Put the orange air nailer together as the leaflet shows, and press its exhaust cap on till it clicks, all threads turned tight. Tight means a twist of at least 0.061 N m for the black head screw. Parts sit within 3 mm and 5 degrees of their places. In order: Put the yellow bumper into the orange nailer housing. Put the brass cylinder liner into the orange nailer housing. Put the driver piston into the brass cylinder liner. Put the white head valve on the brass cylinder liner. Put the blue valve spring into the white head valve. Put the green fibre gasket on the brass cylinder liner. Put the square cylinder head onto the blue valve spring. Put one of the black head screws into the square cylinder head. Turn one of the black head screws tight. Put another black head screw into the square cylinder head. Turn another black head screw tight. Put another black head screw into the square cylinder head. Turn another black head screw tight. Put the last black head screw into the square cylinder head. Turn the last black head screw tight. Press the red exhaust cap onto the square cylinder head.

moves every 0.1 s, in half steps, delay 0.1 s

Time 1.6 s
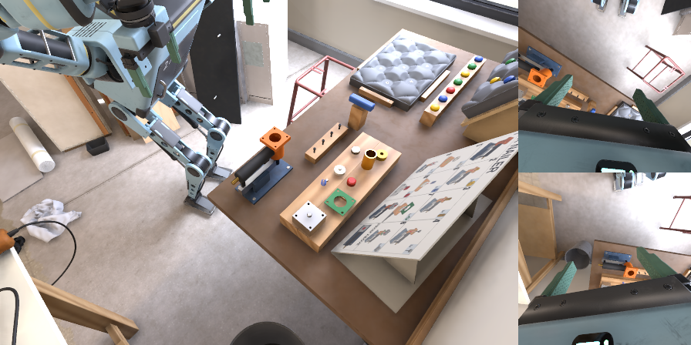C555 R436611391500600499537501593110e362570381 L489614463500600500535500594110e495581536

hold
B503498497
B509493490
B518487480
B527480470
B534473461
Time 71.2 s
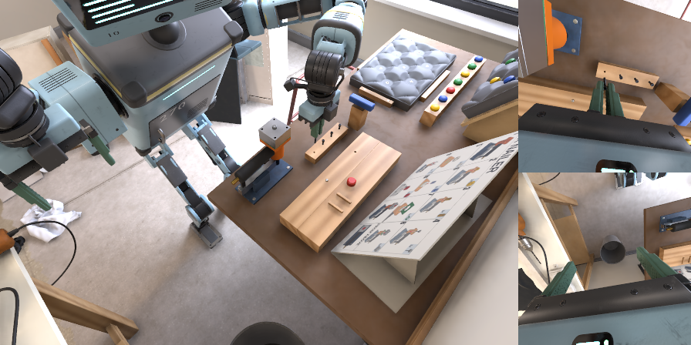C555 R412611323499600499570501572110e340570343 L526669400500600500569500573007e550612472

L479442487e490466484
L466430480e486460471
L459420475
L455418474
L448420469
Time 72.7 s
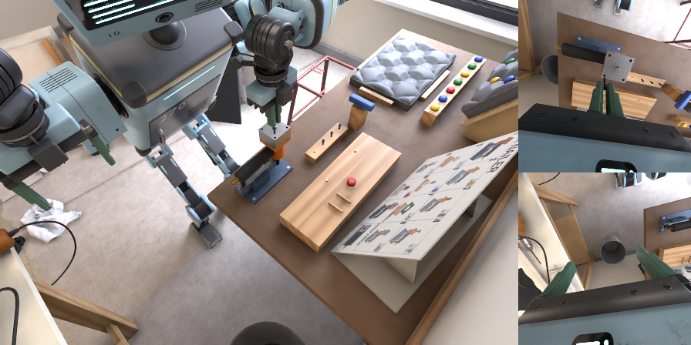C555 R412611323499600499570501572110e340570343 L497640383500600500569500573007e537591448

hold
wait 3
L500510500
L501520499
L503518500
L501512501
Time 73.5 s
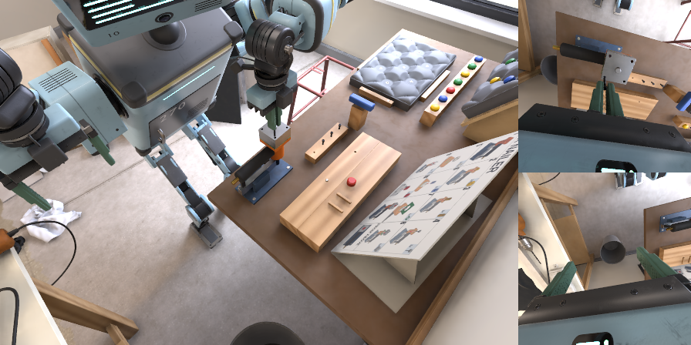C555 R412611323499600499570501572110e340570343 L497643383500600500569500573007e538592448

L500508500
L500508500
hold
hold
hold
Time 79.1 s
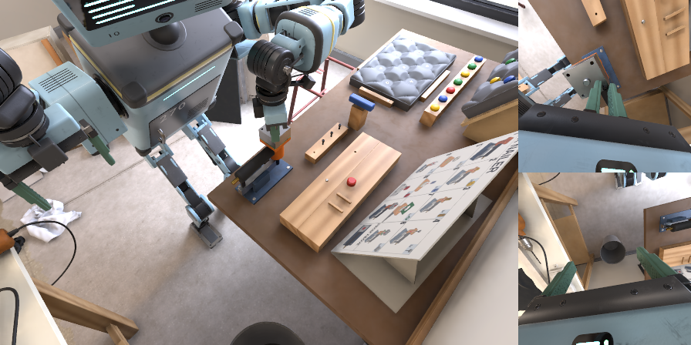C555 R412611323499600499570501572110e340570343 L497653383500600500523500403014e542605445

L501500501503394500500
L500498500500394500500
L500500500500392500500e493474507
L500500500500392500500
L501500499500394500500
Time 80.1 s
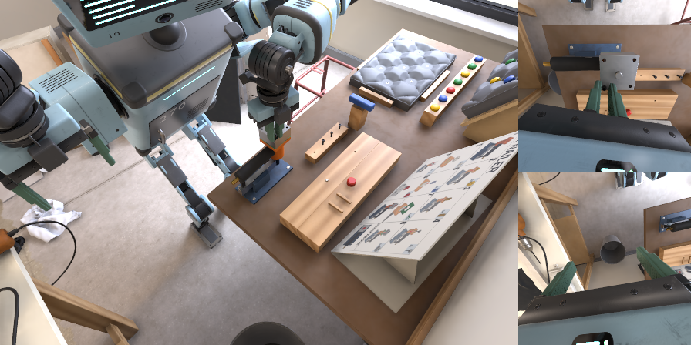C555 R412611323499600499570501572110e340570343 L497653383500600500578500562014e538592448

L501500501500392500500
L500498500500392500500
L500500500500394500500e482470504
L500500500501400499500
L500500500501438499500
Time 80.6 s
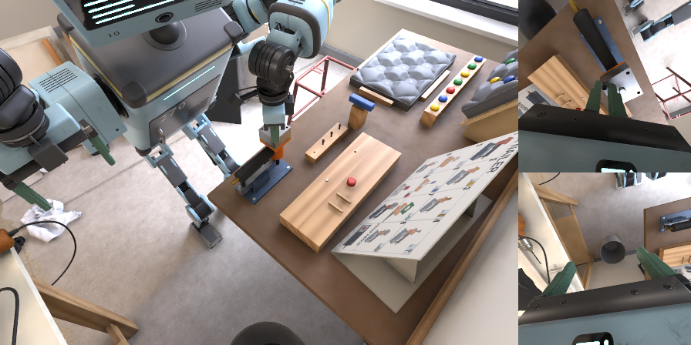C555 R412611323499600499570501572110e340570343 L497653383500600500489500599014e533584449

L500500500500478500500
hold
L501500501500500500486
L500500500
hold
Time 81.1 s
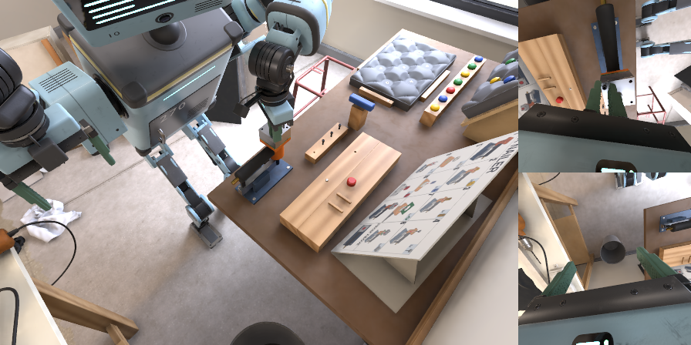C555 R412611323499600499570501572110e340570343 L497653383500600500462500592010e532582449

hold
L500500500500508500500
L500500500500546500500
L499500501499586501500
L499500501499604501500
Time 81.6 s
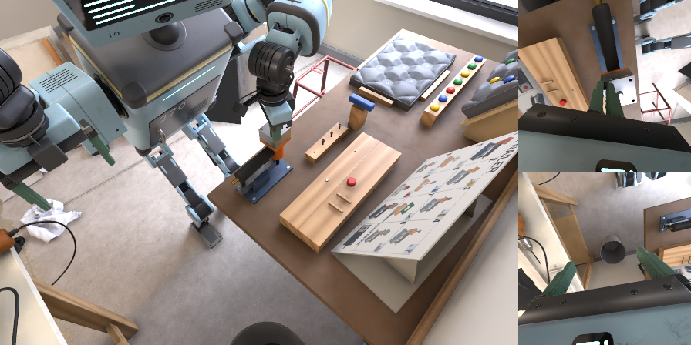C555 R412611323499600499570501572110e340570343 L497653383500600500476500597007e533584449

L499500501500608500500
L499500501500610500500e514528495
L499500501501610501500
L497500503501610501500
L499498504500608500500e510526496
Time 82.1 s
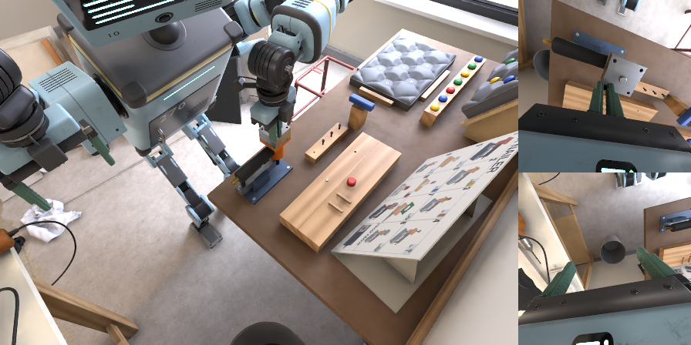C555 R412611323499600499570501572110e340570343 L497653383500600500569500573007e538593448

L499498504500608500500
L499498504501610501500e510526496
L500498503501610501500
L500498503500608500500e507522496
L501498504500608500500
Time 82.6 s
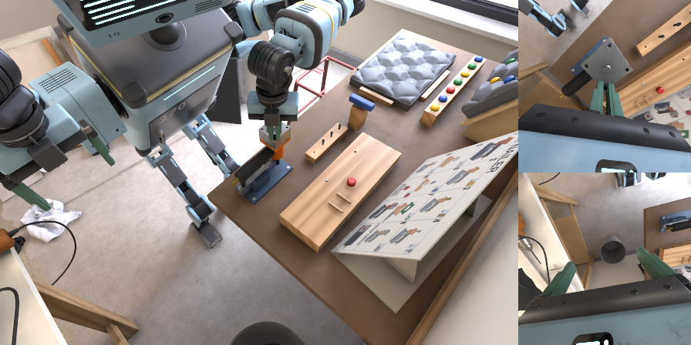C555 R412611323499600499570501572110e340570343 L497653383500600500598500479007e540600446

L501498504500610500500e506520497
L501498504500608500500
L503498503500608500500e503518494
L503498503500608500500
L503498503500610500500e503520494
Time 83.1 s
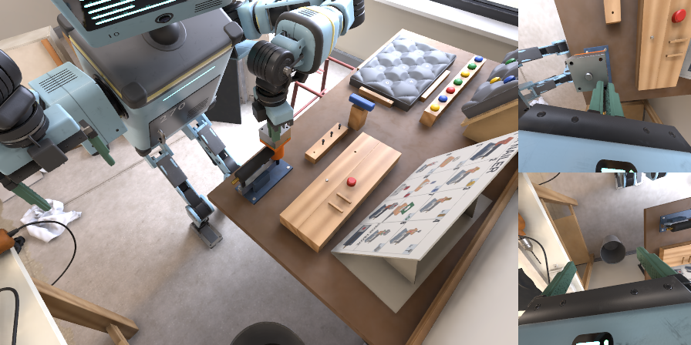C555 R412611323499600499570501572110e340570343 L497653383500600500534500406007e542606445

L501498501500610500500
L501498501499608501500e503516497
L503498500499608501500
L503498500497608500500
L501498499497608500500e501516496
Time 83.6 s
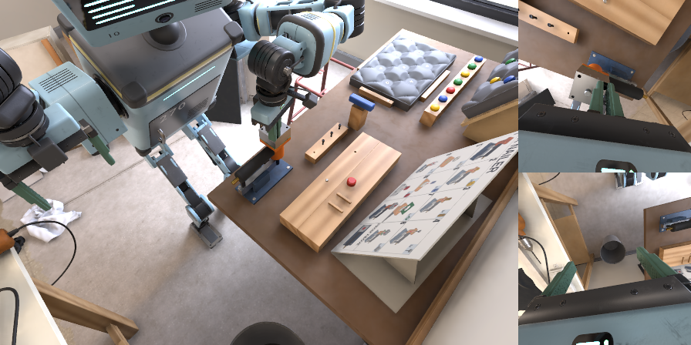C555 R412611323499600499570501572110e340570343 L497653383499600500437500422007e543612443

L501498499500608500500
L501498499500608500500
L501498499499602501500e501512496
L499498499497564500500
L499498499
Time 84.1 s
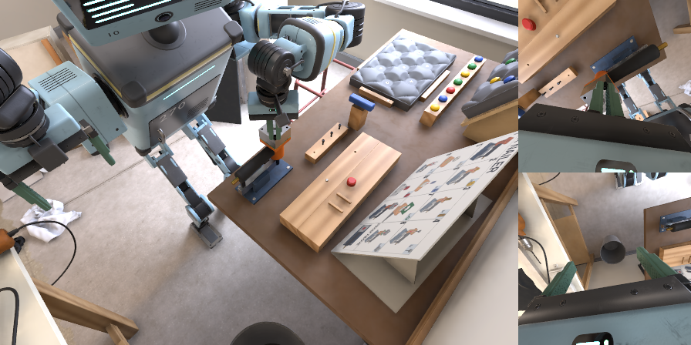C555 R412611323499600499570501572110e340570343 L497653383500600501401500511007e543616442

L499498499499504501500
hold
hold
L499498499500500500510
L499498499500500500507
hold
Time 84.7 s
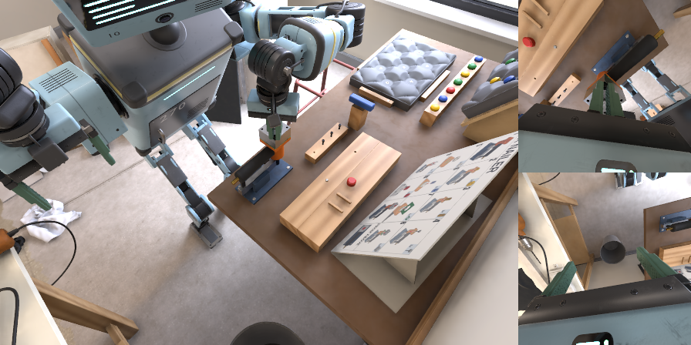C555 R412611323499600499570501572110e340570343 L497653383500600500402500521007e543617442

hold
hold
hold
L500500500500492500500
L500500500500454500500
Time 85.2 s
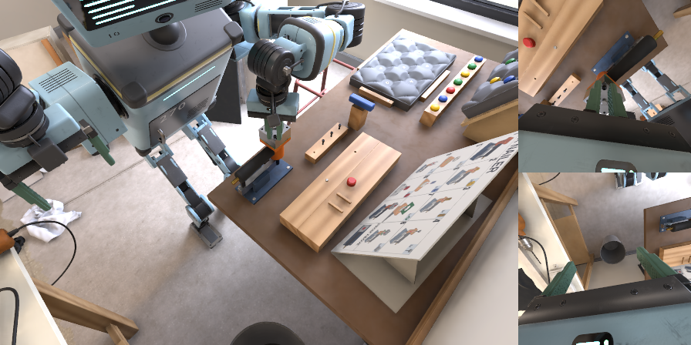C555 R412611323499600499570501572110e340570343 L497653383500600500402500521014e543616442

L500500500500414500500
L500500500500396500500e499484504
L500500500501394499500
L500500500501394499500e498476507
L500500500500392500500
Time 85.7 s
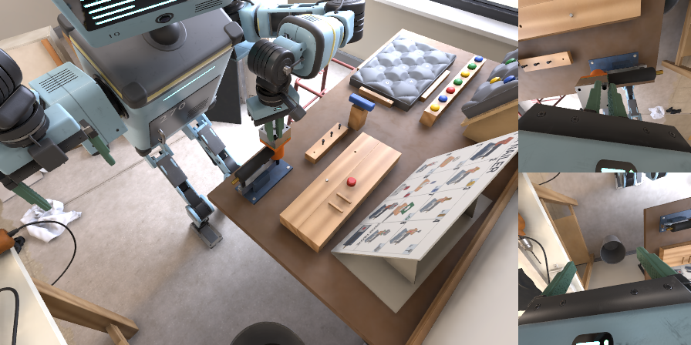C555 R412611323499600499570501572110e340570343 L497653383500600500413500450014e543614442

L500500500500392500500
L501500501501394501500e500482508
L500500500501392501500
L500500500501392499500
L500502500501392499500e494478503
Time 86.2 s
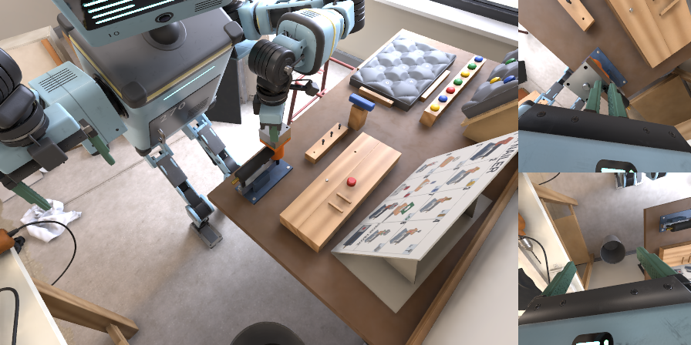C555 R412610323499600499570501572110e340570343 L497653383500600500496500400014e542608444

L500500500500394500500
L500498500500394500500
L501498501500392500500e493472507
L500500500501392499500
L500500500500394500500
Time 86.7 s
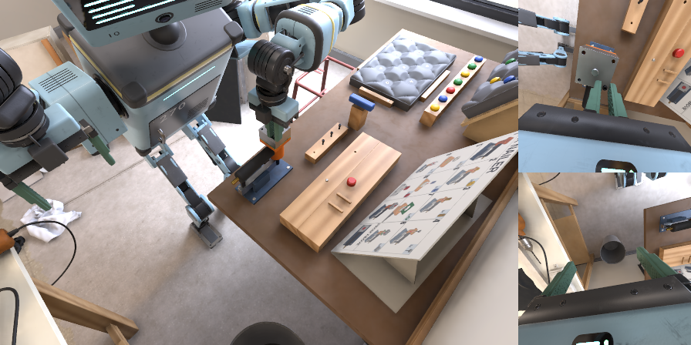C555 R412611323499600499570501572110e340570343 L497653383500600500582500443014e541602446

L500500500500394500500e494480506
L501500501501392501500
L500500500500392500500e491472508
L500500500500392500500
L500498500500394500500e487472504
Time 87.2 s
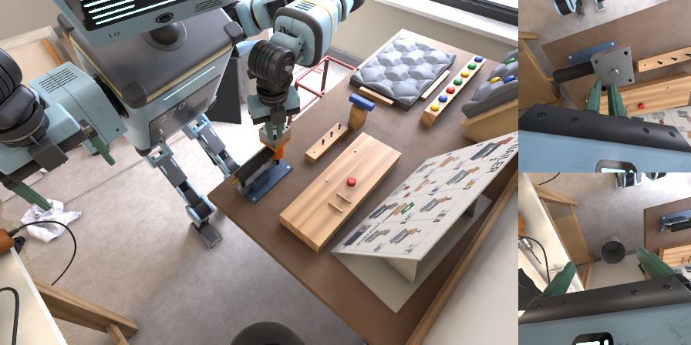C555 R412611323499600499570501572110e340570343 L497653383500600500592500539014e539596447

L500500500501394501500
L501500499501392499500e486470503
L500500500501392499500
L500500500500394500500e483468505
L500500500500400500500
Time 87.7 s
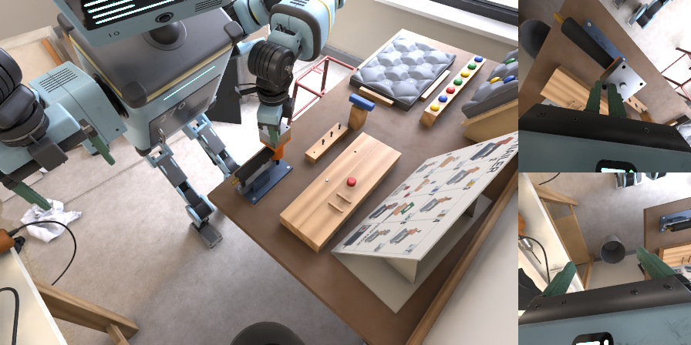C555 R412611323499600499570501572110e340570343 L497653383500600500516500599014e536588448

L500498500500438500500
L500500500500478500500
hold
L500500500500500500486
hold
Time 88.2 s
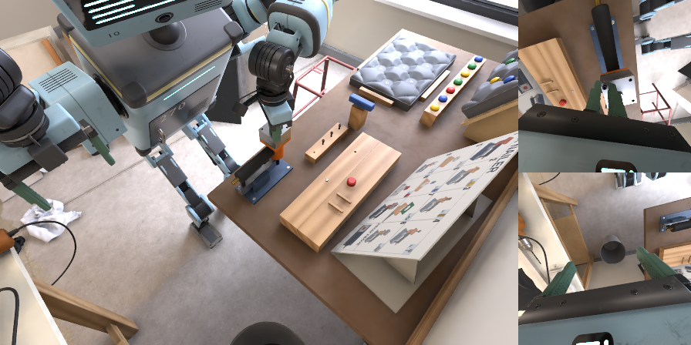C555 R412611323499600499570501572110e340570343 L497653383500600500468500595014e533584449

hold
hold
L500500500500508500500
L500500500500546500500e518532496
L500500500500586500500
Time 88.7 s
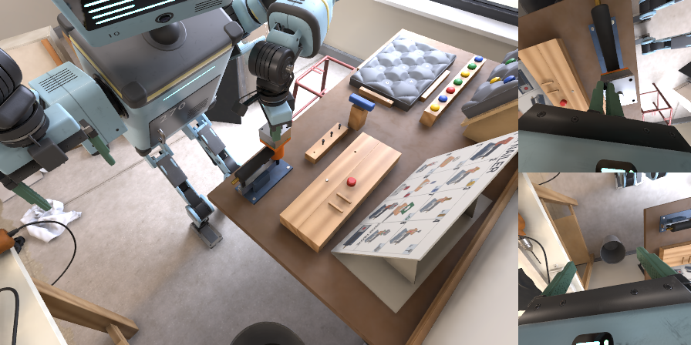C555 R412611323499600499570501572110e340570343 L497653383500600500471500596007e534585449

L499500501499604501500
L499500501499606501500
L499500501500606500500e511526495
L499500501500608500500
L499500501501608501500
